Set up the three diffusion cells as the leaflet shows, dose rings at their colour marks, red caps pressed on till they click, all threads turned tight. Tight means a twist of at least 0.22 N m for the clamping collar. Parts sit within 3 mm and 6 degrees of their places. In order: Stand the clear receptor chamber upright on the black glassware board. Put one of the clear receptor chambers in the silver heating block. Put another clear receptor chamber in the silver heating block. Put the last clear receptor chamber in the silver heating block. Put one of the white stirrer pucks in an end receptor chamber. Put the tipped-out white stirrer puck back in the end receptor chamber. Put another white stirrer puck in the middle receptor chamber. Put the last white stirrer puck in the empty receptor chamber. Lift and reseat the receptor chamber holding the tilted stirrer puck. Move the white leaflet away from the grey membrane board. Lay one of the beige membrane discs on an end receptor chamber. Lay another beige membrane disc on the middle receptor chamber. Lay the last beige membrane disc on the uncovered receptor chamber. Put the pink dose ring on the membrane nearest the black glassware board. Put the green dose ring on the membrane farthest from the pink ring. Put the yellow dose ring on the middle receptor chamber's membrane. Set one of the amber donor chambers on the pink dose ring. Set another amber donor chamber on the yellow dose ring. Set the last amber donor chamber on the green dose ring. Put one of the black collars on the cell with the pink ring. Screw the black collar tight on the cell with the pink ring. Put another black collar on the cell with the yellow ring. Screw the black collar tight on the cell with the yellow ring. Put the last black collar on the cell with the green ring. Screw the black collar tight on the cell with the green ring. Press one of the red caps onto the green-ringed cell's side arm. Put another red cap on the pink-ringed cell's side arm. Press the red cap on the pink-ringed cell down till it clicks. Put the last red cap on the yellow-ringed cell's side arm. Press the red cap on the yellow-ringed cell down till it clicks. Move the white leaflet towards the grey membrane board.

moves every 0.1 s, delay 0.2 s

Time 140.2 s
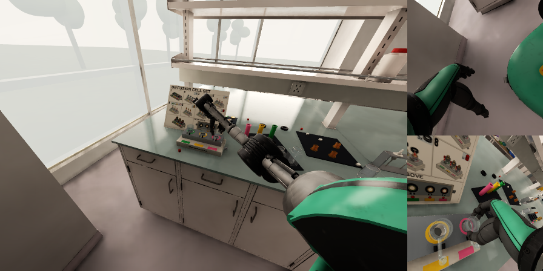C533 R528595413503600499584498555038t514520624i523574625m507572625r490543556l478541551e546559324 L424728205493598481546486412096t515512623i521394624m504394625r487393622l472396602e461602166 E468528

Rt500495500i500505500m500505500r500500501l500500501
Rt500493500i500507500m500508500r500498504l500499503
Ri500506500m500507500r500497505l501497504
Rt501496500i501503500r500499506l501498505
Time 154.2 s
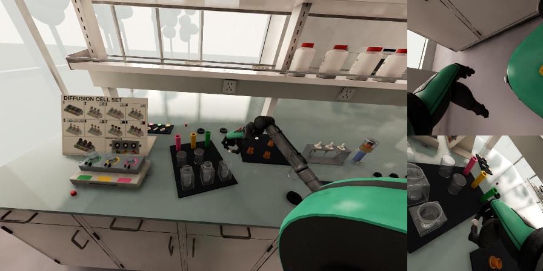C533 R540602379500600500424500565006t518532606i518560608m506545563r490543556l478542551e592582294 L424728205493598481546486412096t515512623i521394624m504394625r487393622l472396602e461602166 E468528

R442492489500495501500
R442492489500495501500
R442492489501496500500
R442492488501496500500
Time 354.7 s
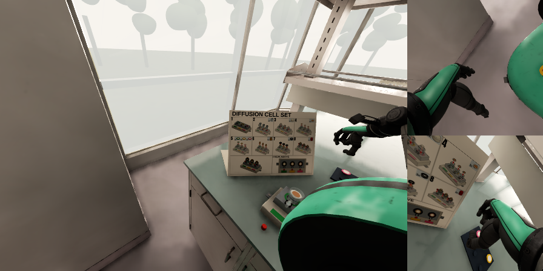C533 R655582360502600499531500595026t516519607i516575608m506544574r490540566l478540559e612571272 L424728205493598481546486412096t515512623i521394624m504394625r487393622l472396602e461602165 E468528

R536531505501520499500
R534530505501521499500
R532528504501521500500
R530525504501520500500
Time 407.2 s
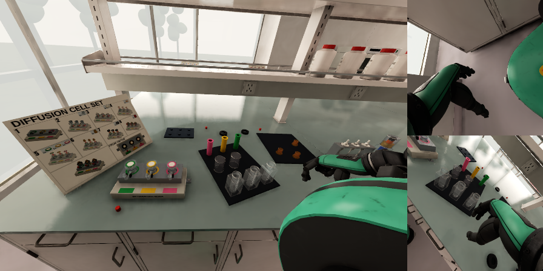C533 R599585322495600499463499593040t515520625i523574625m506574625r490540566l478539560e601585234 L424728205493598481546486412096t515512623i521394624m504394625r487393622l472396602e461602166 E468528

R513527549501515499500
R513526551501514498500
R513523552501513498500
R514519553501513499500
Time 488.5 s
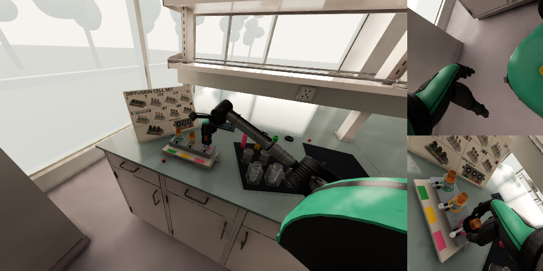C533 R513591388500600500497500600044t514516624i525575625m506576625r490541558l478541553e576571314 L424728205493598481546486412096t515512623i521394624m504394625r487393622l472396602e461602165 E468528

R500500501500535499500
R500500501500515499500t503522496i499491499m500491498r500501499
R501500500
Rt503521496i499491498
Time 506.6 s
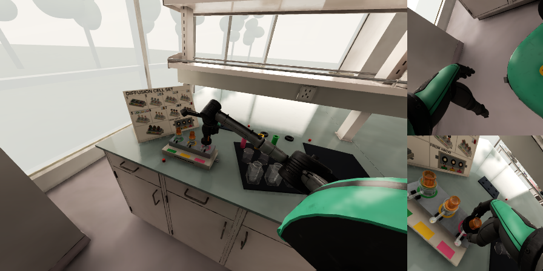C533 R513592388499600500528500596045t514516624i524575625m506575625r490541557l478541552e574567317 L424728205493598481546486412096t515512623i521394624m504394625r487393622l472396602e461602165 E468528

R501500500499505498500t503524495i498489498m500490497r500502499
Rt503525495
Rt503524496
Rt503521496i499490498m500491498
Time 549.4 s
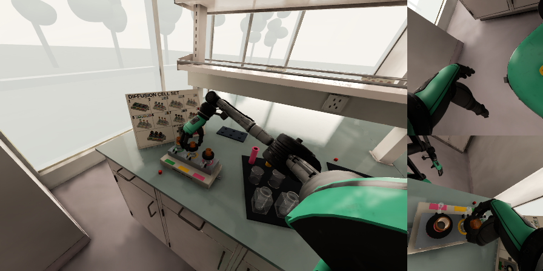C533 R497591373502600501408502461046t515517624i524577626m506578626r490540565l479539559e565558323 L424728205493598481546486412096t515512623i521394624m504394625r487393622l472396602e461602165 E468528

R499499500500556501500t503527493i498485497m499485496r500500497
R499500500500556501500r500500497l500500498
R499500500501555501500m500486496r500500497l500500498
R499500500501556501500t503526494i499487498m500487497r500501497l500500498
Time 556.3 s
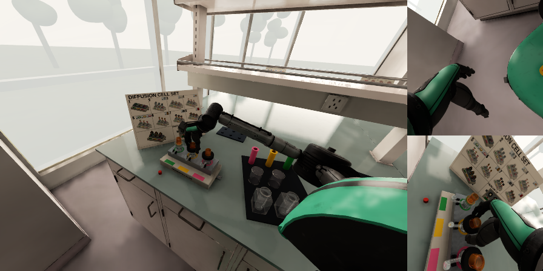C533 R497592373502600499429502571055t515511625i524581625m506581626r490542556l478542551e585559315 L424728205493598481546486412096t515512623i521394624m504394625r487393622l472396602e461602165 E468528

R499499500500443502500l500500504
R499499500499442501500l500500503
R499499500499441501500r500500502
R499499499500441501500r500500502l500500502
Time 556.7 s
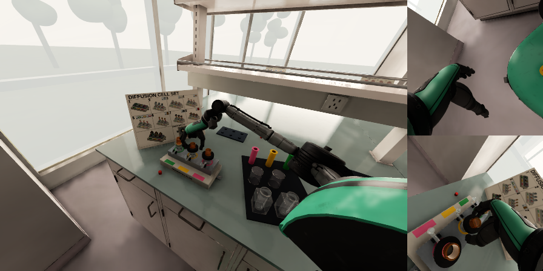C533 R497592373501600500400501498054t515512625i524581625m506581626r490540562l478540556e577560319 L424728205493598481546486412096t515512623i521394624m504394625r487393622l472396602e461602165 E468528

R500500499500441500500r500500502l500500502
R500499499500447499500r500500502
R500498499500467499500
R500498499500487499500l501500501
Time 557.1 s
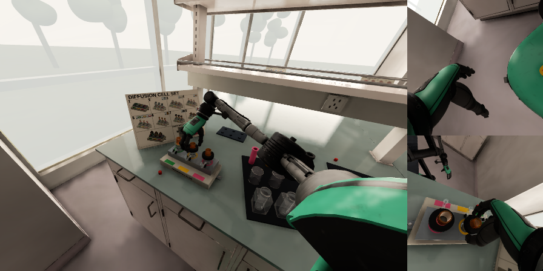C533 R497592373500600500433500426054t515512625i524581625m506581626r490540565l478539558e555555325 L424728205493598481546486412096t515512623i521394624m504394625r487393622l472396602e461602165 E468528

hold
Rr500500501
hold
Rm500499500
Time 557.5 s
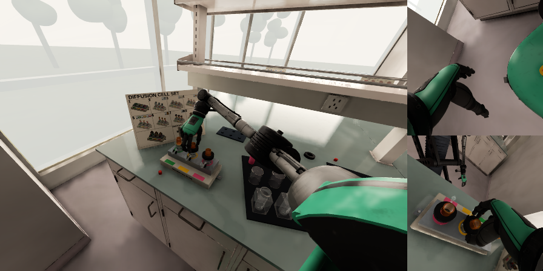C533 R497591372500600500442500418054t515512625i524581625m506581626r490540566l479539559e551553326 L424728205493598481546486412096t515512623i521394624m504394625r487393622l472396602e461602165 E468528

R499500500500501500500t500505500i500495500m500495500
R500501501500502500500
R500501501500516500500t499505500i500495500m500495500e518505498
R500501501500538500500t500501500i500499500m500499500
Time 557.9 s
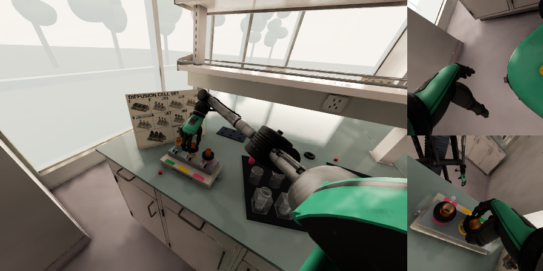C533 R497591373500600500441500419049t516514625i524578625m506578626r490540566l479539559e551553326 L424728205493598481546486412096t515512623i521394624m504394625r487393622l472396602e461602165 E468528

R500501500500553500500t501512498i499495499m500494498r500500498l500500499
R501500500500558501500t502522495i499490498m500489496r500500497l500500497
R500500500500559501500t502527494i498487498m500486496e556505481
R500500500500559501500r500500497l500500497
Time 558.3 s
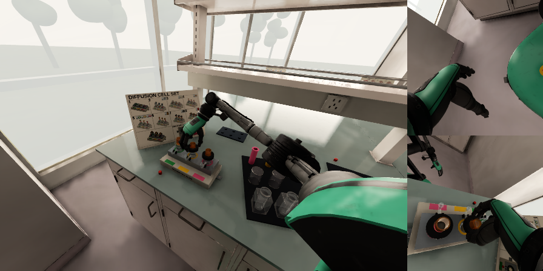C533 R497592373502600500404501471045t515517624i524576625m506577625r490540564l479540558e570560321 L424728205493598481546486412096t515512623i521394624m504394625r487393622l472396602e461602165 E468528

R499500500500558501500t502527493i498485497m500485496r500500497
R499500500500556501500l501501498e521501489
R499500500500556501500t503527494i499487498r500500497l501501498
R499500501500557500500
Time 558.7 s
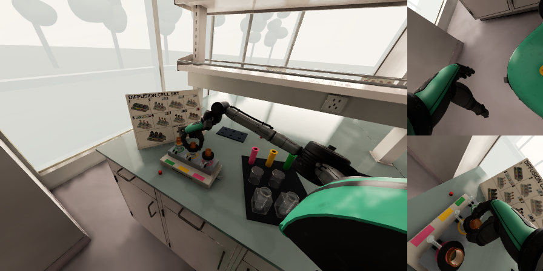C533 R497592373501600499414501550044t515517624i524575625m506577625r491540561l479540555e585559315 L424728205493598481546486412096t515512623i521394624m504394625r487393622l472396602e461602165 E468528

R499500501500558500500t503525495i498488498m499487497r499500497l500500498
R500500501501559499500t502523495i498490498m499488497r499501498l500500498
R500500502501559499500t502521496i498491498m500490497
R500500502500559499500t502520497m500491498r500501499l500501499e451510513
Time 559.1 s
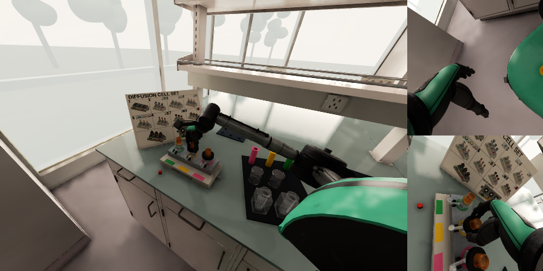C533 R497592373500600499478501597044t515516624i524575625m506576625r490540558l479541552e579562317 L424728205493598481546486412096t515512623i521394624m504394625r487393622l472396602e461602165 E468528

R500499501500547499500t502519497i499492499r500501499
R500499501500525498500r500501499
R501500500t503521496r500501499
hold
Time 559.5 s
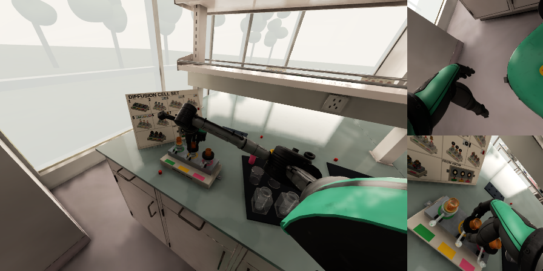C533 R497591373499600500539501592045t515516624i524575625m506576625r490541557l478542551e564566320 L424728205493598481546486412096t515512623i521394624m504394625r487393622l472396602e461602165 E468528

hold
Rt502521496i499491498r500501499
hold
Rt501511499i499496499m500495499
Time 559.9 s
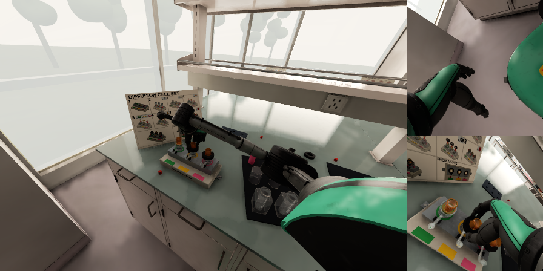C533 R497592373500600499540500592045t516516624i524575626m506576625r490542556l478542551e564566320 L424728205493598481546486412096t515512623i521394624m504394625r487393622l472396602e461602165 E468528

R500500501501498500500t501500500i500500501m500499500r500499500
R500500501501486500500t500499500i500501500m500501500
R500500500500465500500t500499500i500502500m500502500
R501500499499448500500t500499500i500503500m500503500
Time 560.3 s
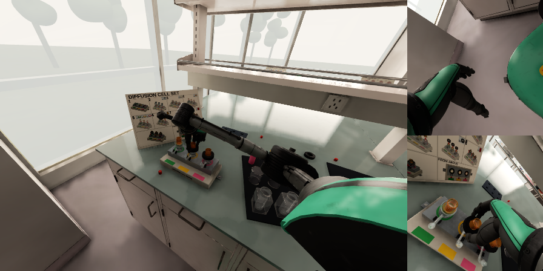C533 R497592374500600500533500594048t516513625i524576626m505576626r490542556l478542551e566565320 L424728205493598481546486412096t515512623i521394624m504394625r487393622l472396602e461602165 E468528

R501500499500442501500t499498500i500503500m500503500
R500499499500441501500t499497500i500503500m500503500
R499499499500441501500t500498500e528485492
R499499499500442502500t500500499i500502500r500500503l500499502
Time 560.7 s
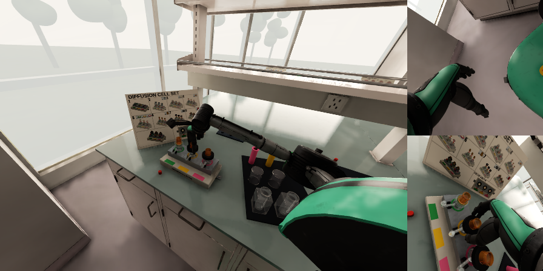C533 R497592374501600499468501595053t516512625i524579626m505580626r490542556l478542551e578562317 L424728205493598481546486412096t515512623i521394624m504394625r487393622l472396602e461602165 E468528

R500498500500443502500t500501500r500499503l500499503
R501498500500443502500t499502500m501500500r500499507
R500499500499443502500l501499505
R499499500499442501500r500499503
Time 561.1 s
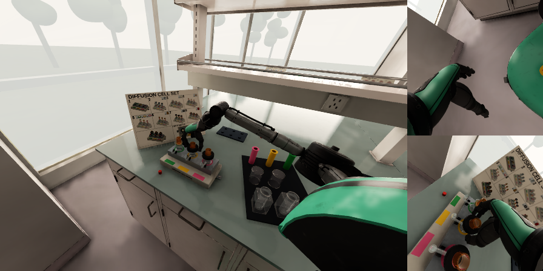C533 R497591373502600500409502541055t516511624i524581626m506581626r490541559l478541554e585558315 L424728205493598481546486412096t515512623i521394624m504394625r487393622l472396602e461602165 E468528

R499499499500441501500r500500502l500499504
R499499499500441501500r500500502
R500499499500441500500
R500499499500452499500
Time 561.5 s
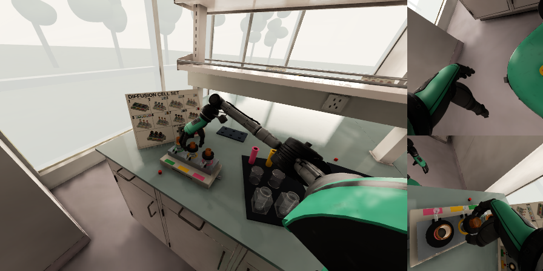C533 R497592373500600500408500461054t515512624i524581626m506581626r491540564l479539559e571559321 L424728204493598481546486412096t515512623i521394624m504394625r487393622l472396602e461602165 E468528

R500498499499473499500r500500501
hold
hold
hold
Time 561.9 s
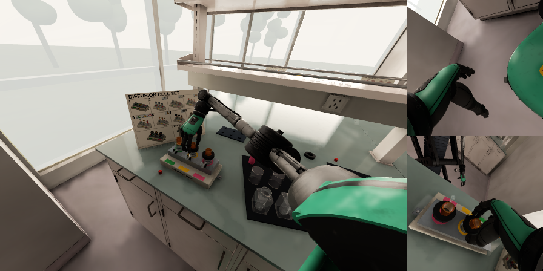C533 R497591373500600499442499418054t515512624i524581626m506581626r490540566l478539559e550553326 L424728205493598481546486412096t515512623i521394624m504394625r487393622l472396602e461602165 E468528

hold
R499501500501501500500t500502500i500498500m500497500
R500501500501506500500t500505500i500495500m500495500
R500501500501525500500m500494500e531510495
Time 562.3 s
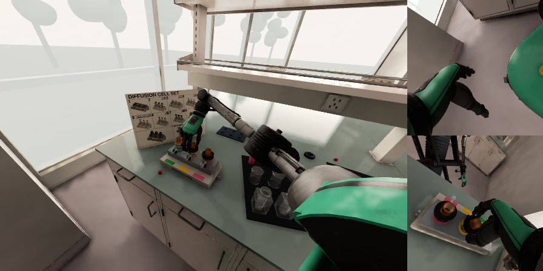C533 R497591373500600499442500418054t515512624i524581626m506581626r490540566l478539559e550553326 L424728205493598481546486412096t515512623i521394624m504394625r487393622l472396602e461602165 E468528

R500500500501545500500t500505500i500495500m500499500
R501500500500556501500t501506500i499497500m500497499
R501500500500559501500t501516498i499493499m499492498r500500498l501500498
R500500500500559501500t502525494i498487497m499486496r500500497
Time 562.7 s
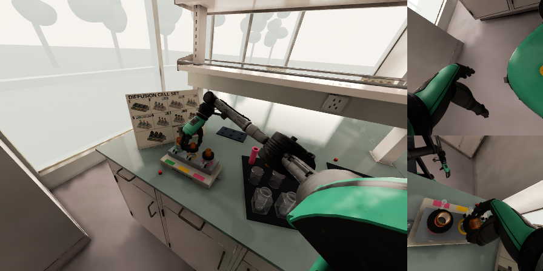C533 R497592373501600501409502459047t515515625i524577626m507578626r490540566l478539559e567559322 L424728205493598481546486412096t515512623i521394624m504394625r487393622l472396602e461602165 E468528

R499500500500558502500t503527493i498486497m499486496l501500497
R499500500500557502500t503528493i498485497m500484496r500500497
R499500500500556501500m500485496r500500497l500500498e517501491
R499500500500557501500t503527494l500500498
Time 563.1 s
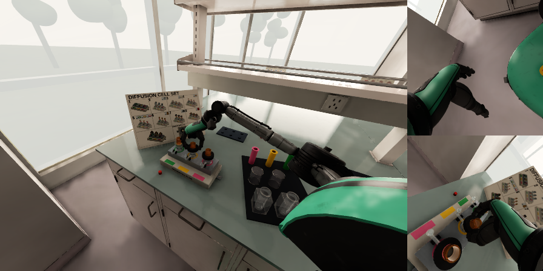C533 R497592373501600500405501530044t515517624i524576625m506577625r491540563l479539557e581560317 L424728205493598481546486412096t515512623i521394624m504394625r487393622l472396602e461602165 E468528

R499500501500558501500t502525494i499487498m500487496r500500497l500501498
R499500501500558500500t502524495i499488498m500488497l500501498
R499500502500559500500t502522495i499490498m500489497r499501497l500501498
R500500502500559499500t502521496l500501498e455511513
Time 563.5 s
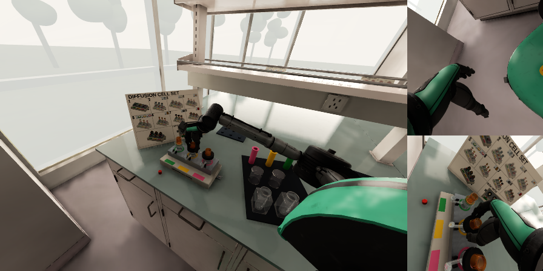C533 R497592373500600500466500594045t514516624i524575625m506576625r491540559l479540554e581562316 L424728205493598481546486412096t515512623i521394624m504394625r487393622l472396602e461602165 E468528

R501499502501557499500t503520496i499491498m500490497
R500499501501538499500t503521496r500501499l500501499
R500499501500517499500t503522496l500501499
Rt503524495i499491498m500490497r500501499
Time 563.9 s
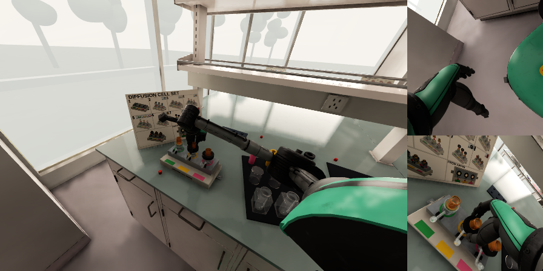C533 R497592373499600501537500593045t514515624i524575625m506576625r490541557l478541552e565566320 L424728205493598481546486412096t515512623i521394624m504394625r487393622l472396602e461602165 E468528

Rt503525495i499490498m500489497r500501499
Rt503520497i499492499m500491498
R501499501500499499500t501508499i499497499m500497499
R501500501500495499500t500499500i500501500m500501500r500499501
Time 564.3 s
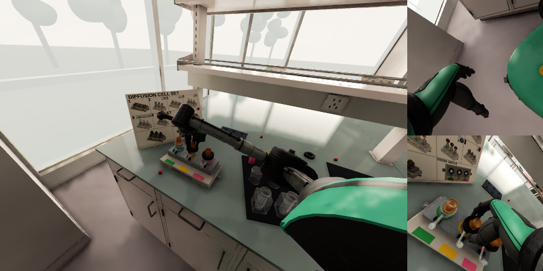C533 R497592373499600500540500592045t514516624i524575625m507576625r490542556l478542551e564567320 L424728205493598481546486412096t515512623i521394624m504394625r487393622l472396602e461602165 E468528

R500500501500477499500t500499500i500501500m500501500
R500500500500457499500t500499500i500502500m500502500
R501500499500445500500t500499500i500503500m500503500e548485490
R501500498500441500500t499497500i500504500m500504500
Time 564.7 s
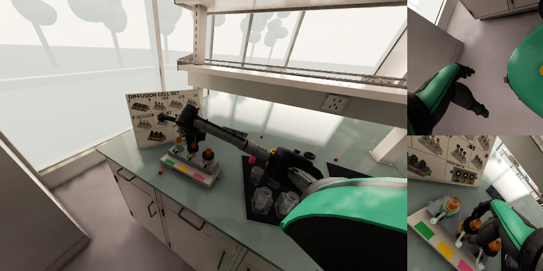C533 R497592374500600501520499598049t515513624i524576625m507577625r490541557l478542551e567566319 L424728205493598481546486412096t515512623i521394624m504394625r487393622l472396602e461602165 E468528

R500499499500441500500
R500499499499441501500t500499500i500502500r500500501l500499501
R500499500499442501500t500501500r500498503
R501499500500444501500r500499506l501498505
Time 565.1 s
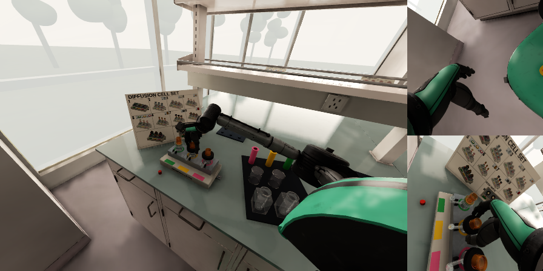C533 R496592373502600501442500581055t514510624i524580625m507581625r490541557l478542551e583560315 L424728205493598481546486412096t515512623i521394624m504394625r487393622l472396602e461602165 E468528

R500499500500443501500t501502500r500500504l500499503
R500499501500442501500r500500503l501498503
R499499500499441501500r500500502l501498503
R499499499499441500500r500500502l501499503
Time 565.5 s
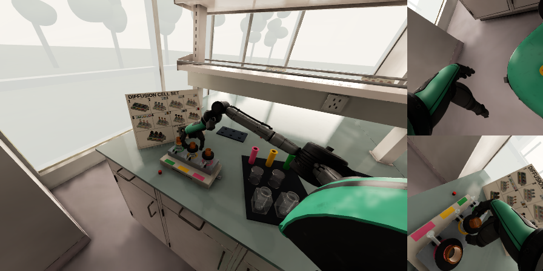C533 R497592373501600501400501503054t515512624i524581625m507581625r490540562l478540555e579560318 L424728205493598481546486412096t515512623i521394624m504394625r487393622l472396602e461602165 E468528

R500499499500441500500r500500502
R500499499500443500500
R500499499499460499500r500501502l500500501
R500498499499482499500
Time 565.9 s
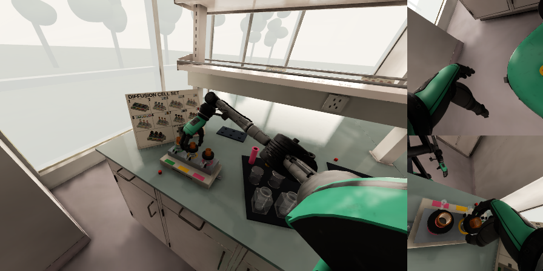C533 R497592373499600501423500436054t515512624i524581625m507581625r490540565l479538558e563558323 L424728204493598481546486412096t515512623i521394624m504394625r487393622l472396602e461602165 E468528

Rl500501501
hold
hold
hold
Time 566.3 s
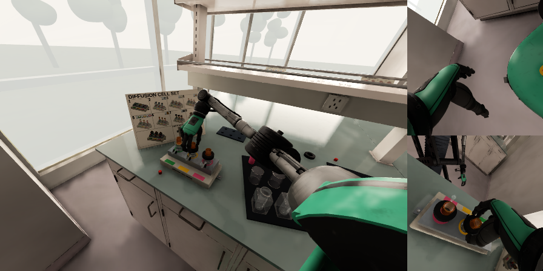C533 R497592373500600500442500419054t515512624i524581625m507581625r490541566l479539559e551554326 L424728205493598481546486412096t515512623i521394624m504394625r487393622l472396602e461602165 E468528

Rt500505500i499495500m500495500
R499500499500505499500
R499500500500525500500t500505500i500495500m500495500e527509496
R500501500500545500500t500504500i500498500m500498500r500500499
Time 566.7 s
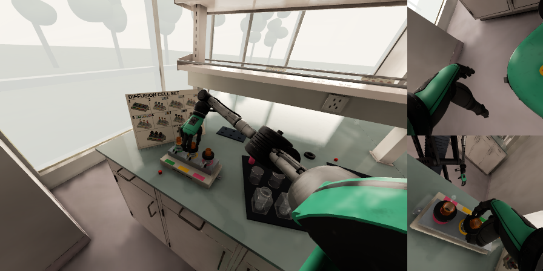C533 R497592373500600500441500419049t515515624i524578625m507579625r490541566l479539559e551554326 L424728205493598481546486412096t515512623i521394624m504394625r487393622l472396602e461602165 E468528

R501500500500556501500t501515498i499494499m499494498r500500497l500500498
R500500500500559501500t502525495i499489499m499489497
R499500500500559501500t503528494i499487498m499487497r500500497l501500497e552503482
R499500500500558501500t503528493i499485497m500485496r500500497
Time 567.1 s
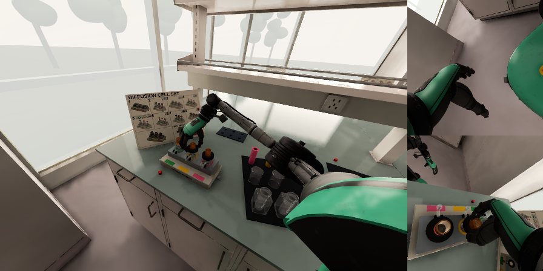C533 R497592373501600500405501469046t515516624i524577625m506577625r490541565l479539558e566559322 L424728205493598481546486412096t515512623i521394624m504394625r487393622l472396602e461602166 E468528

R499500500500557501500i498485497l501501498
R499500500500556501500i498486497m500486496r499500497l500500498
R499500500500556501500t503527494i498487498l500500498e503504496
R499500501500557501500t503525494i498488498m499487497r500500497l500500498
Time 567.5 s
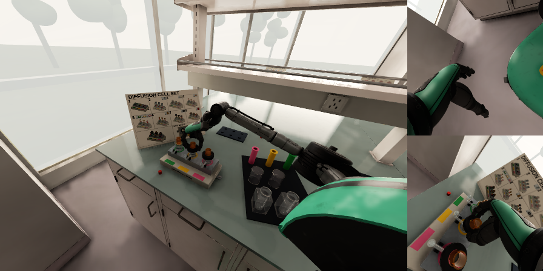C533 R497592373501600500418501557044t515517624i524576625m507577625r490541561l479540555e585558315 L424728205493598481546486412096t515512623i521394624m504394625r487393622l472396602e461602165 E468528

R499500502501559500500t502524495m499488497r500501497l500501498
R500500502501559499500t502522495i499490498m500489497l500501498
R500500502500559499500t502521496m500490498r500501498
R501500502500557499500t502520496i499491498r500501499l500501499
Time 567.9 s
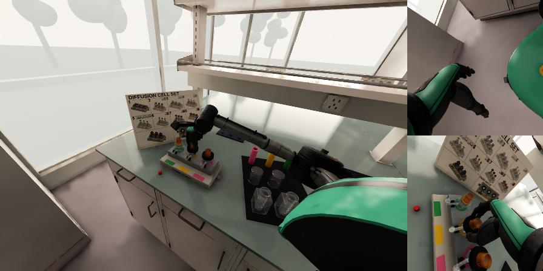C533 R497592373500600500485500599045t515516624i524576625m506576625r490541558l479541552e577564317 L424728205493598481546486412096t515512623i521394624m504394625r487393622l472396602e461602166 E468528

R500500501500538499500r500501499l500501499
R500500500500516499500i499492499m500491497r500501499
R501500500500504499500
Rt503523496i499490499m500490497r499501499
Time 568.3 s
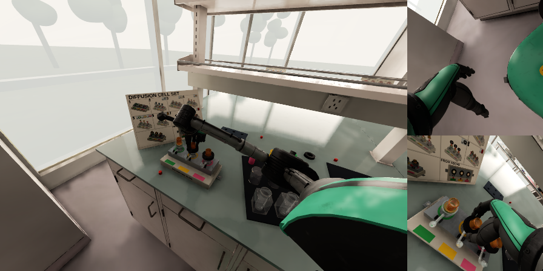C533 R497592374499600500539500592045t515516624i524575625m506576626r490542556l478542551e564567320 L424728205493598481546486412096t515512623i521394624m504394625r487393622l472396602e461602166 E468528

hold
Rt502519497i499492499m500492498
R500500501500499499500t501507499i500497499m500497499r501500500
R501500501500496499500t500499500i500501500m500501500
R501500500500478500500t500499500i500502500e523493498
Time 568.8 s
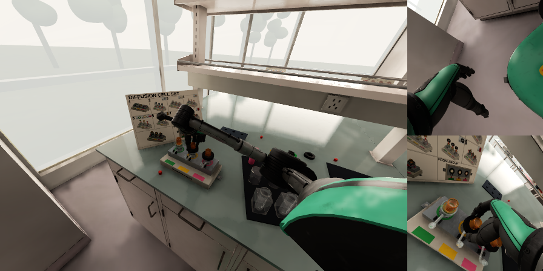C533 R497592374500600500539500592045t515516624i524575626m507576625r490543556l478542551e563567320 L424728205493598481546486412096t515512623i521394624m504394625r487393622l472396602e461602166 E468528

R500500500500457500500t500499500i500502500m500502500
R500500499500444500500t500499500i500503500m500503500
R500499498500441501500t499497500i500504500m500504500
R500499498499441501500
